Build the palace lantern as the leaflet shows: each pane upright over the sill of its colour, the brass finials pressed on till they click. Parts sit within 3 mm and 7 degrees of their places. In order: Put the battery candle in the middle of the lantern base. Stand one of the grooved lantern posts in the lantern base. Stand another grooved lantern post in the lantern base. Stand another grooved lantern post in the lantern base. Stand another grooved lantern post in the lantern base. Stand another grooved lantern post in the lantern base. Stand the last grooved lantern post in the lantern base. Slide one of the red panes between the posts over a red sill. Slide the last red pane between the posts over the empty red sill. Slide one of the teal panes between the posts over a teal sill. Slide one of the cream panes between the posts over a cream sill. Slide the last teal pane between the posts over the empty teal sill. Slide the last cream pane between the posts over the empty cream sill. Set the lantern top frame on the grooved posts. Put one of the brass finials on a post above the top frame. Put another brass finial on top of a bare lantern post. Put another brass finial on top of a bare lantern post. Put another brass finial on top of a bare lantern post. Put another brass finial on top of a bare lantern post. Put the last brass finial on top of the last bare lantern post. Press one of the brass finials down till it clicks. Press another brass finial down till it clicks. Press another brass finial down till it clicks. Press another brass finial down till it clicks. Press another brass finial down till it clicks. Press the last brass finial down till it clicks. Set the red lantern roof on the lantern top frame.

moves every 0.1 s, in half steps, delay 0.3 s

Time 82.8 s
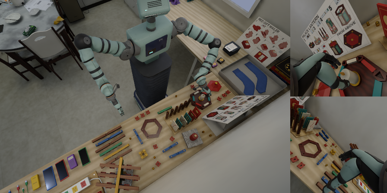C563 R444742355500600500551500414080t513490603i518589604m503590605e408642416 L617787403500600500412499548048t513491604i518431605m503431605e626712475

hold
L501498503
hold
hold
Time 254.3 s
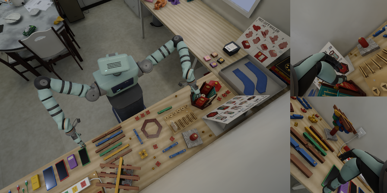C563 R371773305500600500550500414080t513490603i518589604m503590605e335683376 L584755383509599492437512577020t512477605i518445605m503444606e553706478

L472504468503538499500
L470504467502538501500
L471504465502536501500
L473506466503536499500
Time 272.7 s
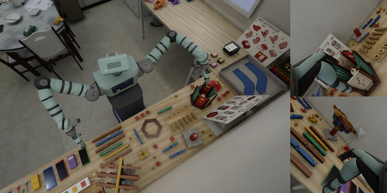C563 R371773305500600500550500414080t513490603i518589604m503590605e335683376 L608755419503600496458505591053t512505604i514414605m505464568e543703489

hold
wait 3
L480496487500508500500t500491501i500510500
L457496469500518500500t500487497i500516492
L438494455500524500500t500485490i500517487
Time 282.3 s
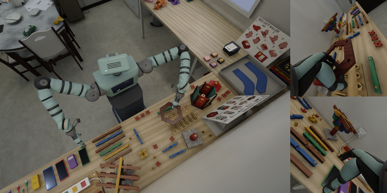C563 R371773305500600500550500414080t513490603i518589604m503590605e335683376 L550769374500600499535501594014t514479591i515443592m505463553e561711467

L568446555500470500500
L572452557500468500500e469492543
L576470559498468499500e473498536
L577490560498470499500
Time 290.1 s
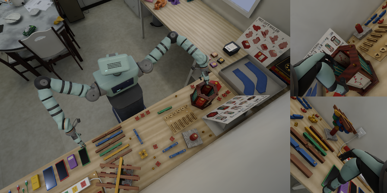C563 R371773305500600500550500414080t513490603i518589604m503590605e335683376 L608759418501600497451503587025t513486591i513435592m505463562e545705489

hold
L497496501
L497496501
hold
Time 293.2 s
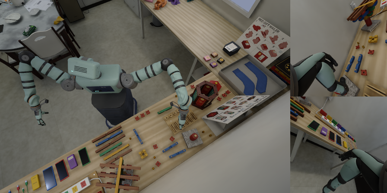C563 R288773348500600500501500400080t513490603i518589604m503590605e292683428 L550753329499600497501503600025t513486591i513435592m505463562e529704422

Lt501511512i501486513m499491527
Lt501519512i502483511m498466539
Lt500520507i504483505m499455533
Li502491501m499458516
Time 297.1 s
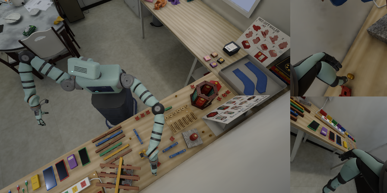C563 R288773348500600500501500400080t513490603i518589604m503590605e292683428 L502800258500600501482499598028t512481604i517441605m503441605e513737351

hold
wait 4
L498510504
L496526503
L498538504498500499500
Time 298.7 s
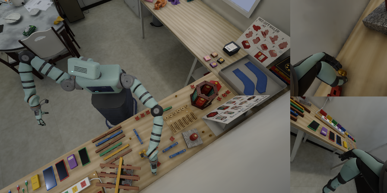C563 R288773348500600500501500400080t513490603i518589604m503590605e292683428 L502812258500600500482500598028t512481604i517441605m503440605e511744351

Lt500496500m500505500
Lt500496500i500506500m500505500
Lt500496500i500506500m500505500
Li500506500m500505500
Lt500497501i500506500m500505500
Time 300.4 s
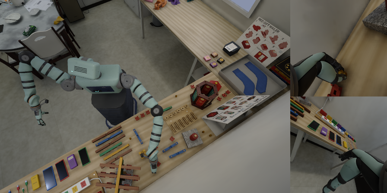C563 R288773348500600500501500400080t513490603i518589604m503590605e292683428 L502811258500600500482500598008t512474605i518453606m503453606e511744351

L499416502
L501396503
L500390504
L500390504t501493498
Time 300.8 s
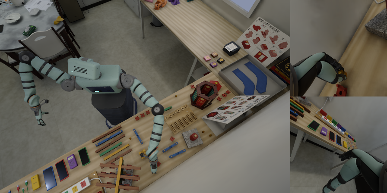C563 R288773348500600500501500400080t513490603i518589604m503590605e292683428 L502803258500600500482500598009t512474605i518453606m503453605e512740351

L504396506502496501500t501492498i499505498
L507406513502488501500e502452510
L520430531500478500500
L535456549500468500500
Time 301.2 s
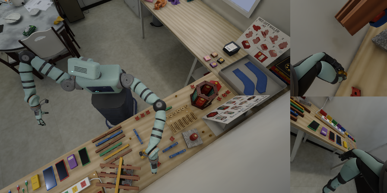C563 R288773348500600500501500400080t513490603i518589604m503590605e292683428 L502780259500600500482500598008t512474605i518453606m503453606e515729354

L546472564500464500500
L550478570500462500500
L551482571503462499500
L550484570503464499500
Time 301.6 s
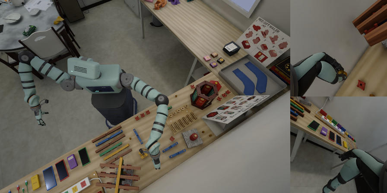C563 R288773348500600500501500400080t513490603i518589604m503590605e291683428 L508767267500600500463500593008t512474605i517453606m503453606e519720359

L550484570503464499500
L551484571502462501500
L551482571500462500500
L550484573501462498500
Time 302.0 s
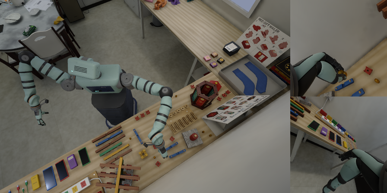C563 R288773348500600500501500400080t513490603i518589604m503590605e292683428 L519763282500600500439500579008t512474605i517453606m503453606e526715371

L550484573503464499500
L550484570503464499500
L550486570503462499500
L550488573502462501500
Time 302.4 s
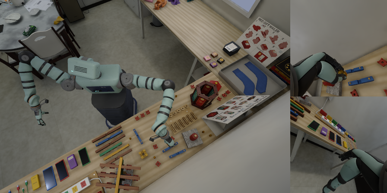C563 R288773348500600500501500400080t513490603i518589604m503590605e291683428 L531760298501600500419500558008t512474605i517453606m503453606e530712383

L550488573500462500500
L551488571501462498500
L551490571503464499500
L551490571503464499500
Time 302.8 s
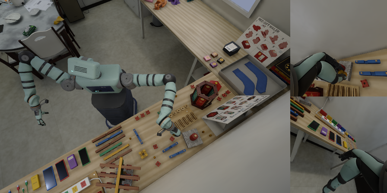C563 R288773348500600500501500400080t513490603i518589604m503590605e291683428 L543757315500600500404500529008t512474605i517453606m503453606e532709396

L550490573501462498500
L550490573501462498500
L551492571501464498500e499502533
L550492570501464498500e500504531
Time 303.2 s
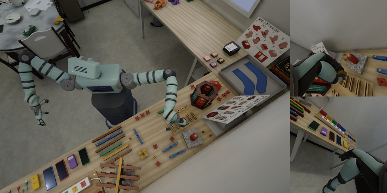C563 R288773348500600500501500400080t513490603i518589604m503590605e291683427 L553755329501600501400501505008t512474605i517453606m503453606e533709404

L549492572501462498500
L549492572501462498500
L550496570501464498500t501494498
L551496571501464498500t501493498i500506498
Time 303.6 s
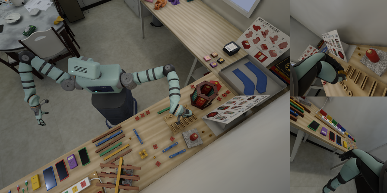C563 R288773348500600500501500400080t513490603i518589604m503590605e291683428 L565754345501600501403501476008t512474605i517453606m503453606e533709412

L550494573501464498500t501494499i500505498
L549494572501464498500
L549496572501462498500
L550498570501464498500e499504506
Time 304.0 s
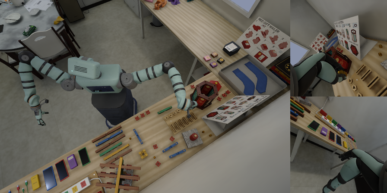C563 R288773348500600500501500400080t513490603i518589604m503590605e291683427 L577754362501600502415502447008t512474605i518453606m503453605e531707419

L550498570501464498500
L549498572501464498500t501493498i500506498
L549500572499464497500
L544502567499464497500
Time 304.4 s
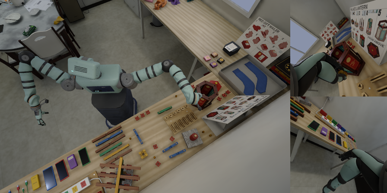C563 R288773348500600500501500400080t513490603i518589604m503590605e291683427 L587754376501600503431503427008t512474605i518453605m503454605e531707421

L534506551501470498500
L522510531501480498500
L510506516501490498500
Lt501494499i499505499
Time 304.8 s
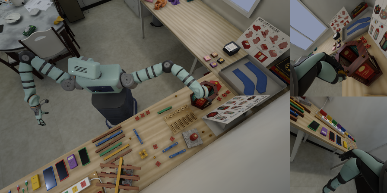C563 R288773348500600500501500400080t513490603i518589604m503590605e292683428 L598755391501600503454503411008t512474605i518454605m503454605e531707420

L498496504i499504499
L498496504501500498500
hold
hold
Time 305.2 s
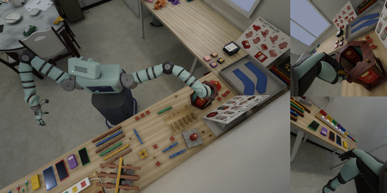C563 R288773348500600500501500400080t513490603i518589604m503590605e291683428 L600756394501600503460503408008t512474605i518454606m503454605e532708417

hold
hold
L497496501
hold
L496496503
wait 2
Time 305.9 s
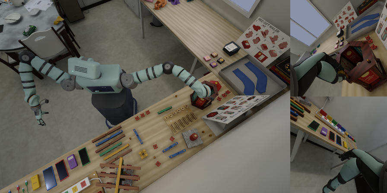C563 R288773348500600500501500400080t513490603i518589604m503590605e292683428 L600756394502600504460504408008t512474605i518453606m503454605e532708417

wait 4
L498508504496500500500t501493498i499505498
L499518506493500501500i499506498
L499516506494500499500
L500512504
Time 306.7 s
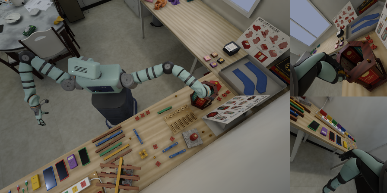C563 R288773348500600500501500400080t513490603i518589604m503590605e292683428 L600756394502600504460504408008t512474605i518453606m503454605e531707418

L498506504
hold
L499496502
hold
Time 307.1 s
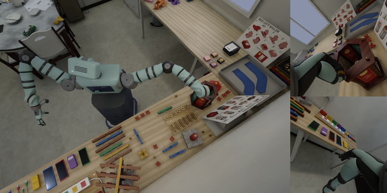C563 R288773348500600500501500400080t513490603i518589604m503590605e292683428 L600761394502600500460501408008t512474605i517453606m503454605e531707419

hold
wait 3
L499502502
L498506504t501495499i500504498
L498504504t500498500i500501500m500501500
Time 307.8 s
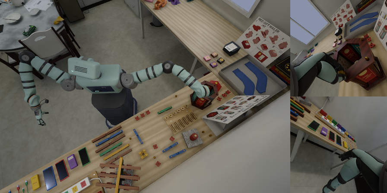C563 R288773348500600500501500400080t513490603i518589604m503590605e292683428 L600761394502600500460501408008t512474605i517454606m503454605e531708419

Lt500501500i500499500m500499500
Lt500501500i500499500m500498500
Lt500502500i500498500m500497500
Lt500502500i500497500m500497500
Lt500505500i500492500m500493500
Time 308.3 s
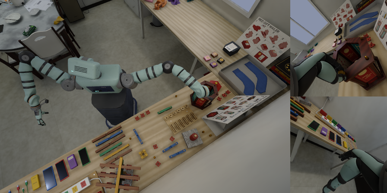C563 R288773348500600500501500400080t513490603i518589604m503590605e292683428 L600762395502600500460501408010t512475605i518453606m503453606e531708419

Li500491500m500492500
Li500494500
Lt501499500
hold
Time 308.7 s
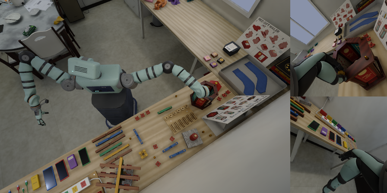C563 R288773348500600500501500400080t513490603i518589604m503590605e292683428 L600762395502600500460501408016t512478605i518449606m503449605e531708419

hold
Lt500498500
Lt500499499
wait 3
L496472500500502500500t500502500i500498499m500498499e501504507
L491448495500504500500t500503500i500497499
L474450480500516500500m500498500
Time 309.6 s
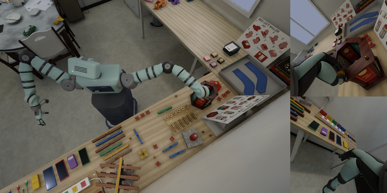C563 R288773348500600500501500400080t513490603i518589604m503590605e292683428 L600762395502600500460501408022t513478604i518443606m503443606e531708419

L454462463500528500500
L435478451500534500500
L424496441500536500500
L422508438501536503500e496502516
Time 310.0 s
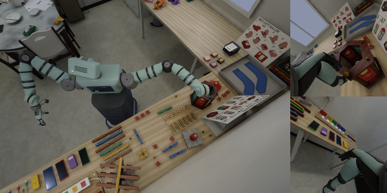C563 R288773348500600500501500400080t513490603i518589604m503590605e292683428 L598755392502600500455501411027t513480604i518441605m503441605e531707422

L420514437501536503500e500506509
L420516437499538502500e501502503
L419518438499538502500e503502495
L418518440499536502500e505504487
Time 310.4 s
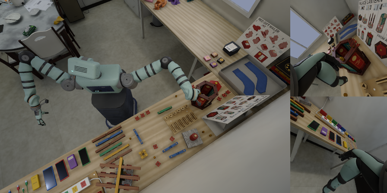C563 R288773348500600500501500400080t513490603i518589604m503590605e291683427 L582753380502600500433502426028t513481604i518440605m503441605e529706427

L416520439499536502500e506504480
L416520439501536503500e508504475
L417520442501538503500e509504469
L415522446499538502500e509504464
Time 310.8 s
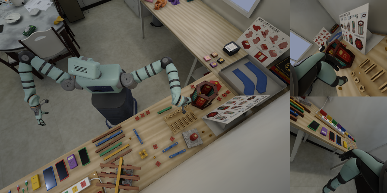C563 R288773348500600500501500400080t513490603i518589604m503590605e291683427 L565758365503600500415502448028t513481604i518440605m503441605e529706427

L415524447499536502500e510506458
L415526447501536503500
L414526449501536503500
L412526453499536502500
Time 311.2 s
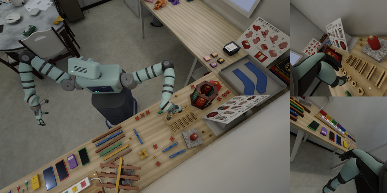C563 R288773348500600500501500400080t513490603i518589604m503590605e292683428 L546763352502600500403502474028t513481604i518440605m503441605e531707420

L413528455499538502500
L414530458499538502500
L413530460499536502500
L411532463501536503500
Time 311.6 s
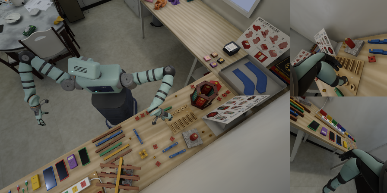C563 R288773348500600500501500400080t513490603i518589604m503590605e292683428 L527769341502600500400502502028t513481604i518440605m503441605e533709408

L412532466501536503500
L412532466499536502500e482518421
L411534468499536502500
L409536472500536500500
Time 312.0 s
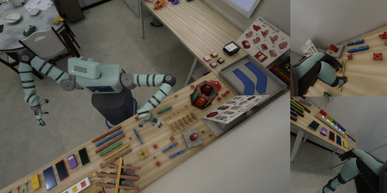C563 R288773348500600500501500400080t513490603i518589604m503590605e292683428 L507777331501600500405501530028t513481604i518440605m503441605e532712392

L410538474500536500500
L411538477499536502500
L411538477499538502500
L413538478499538502500
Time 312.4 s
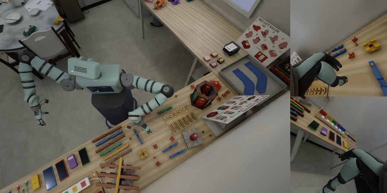C563 R288773348500600500501500400080t513490603i518589604m503590605e292683428 L484786323501600500419501558028t513481604i518440605m503441605e525720369

L414536479501534503500
L429530484499528502500
L449522490499522502500
L473512495
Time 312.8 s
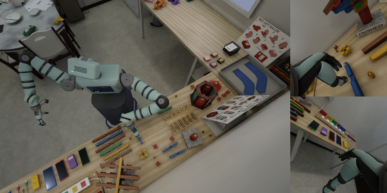C563 R288773348500600500501500400080t513490603i518589604m503590605e292683428 L467794318501600500436501577028t513481604i518440605m503441605e519726358

hold
hold
hold
hold
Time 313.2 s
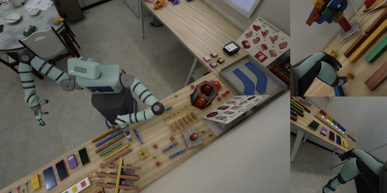C563 R288773348500600500501500400080t513490603i518589604m503590605e292683428 L454800315500600500449500586028t513481604i518440605m503441605e512733351

hold
L504496502
L504496500500502500500
hold
hold
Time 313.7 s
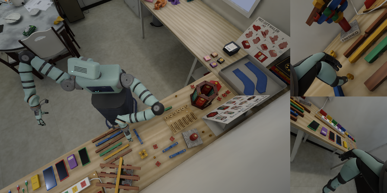C563 R288773348500600500501500400080t513490603i518589604m503590605e292683428 L455800315500600500449500586028t513481604i518440605m503441605e512733351

hold
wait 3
L501512503
L500528504
L500538504
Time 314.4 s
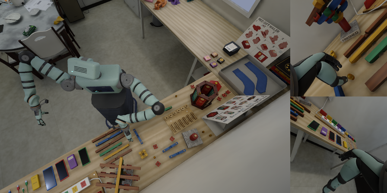C563 R288773348500600500501500400080t513490603i518589604m503590605e292683428 L455800315500600500450500587028t513481604i518440605m503441605e512733351

L499540502
L501534503
L501522503
L501510503
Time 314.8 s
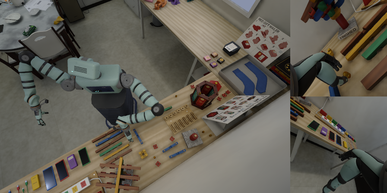C563 R288773348500600500501500400080t513490603i518589604m503590605e292683428 L455807315500600500450500587028t513481604i518440605m503441605e512737351

hold
hold
Lt500497500i500501500m500503500
Lt500495500i500504500m500505500
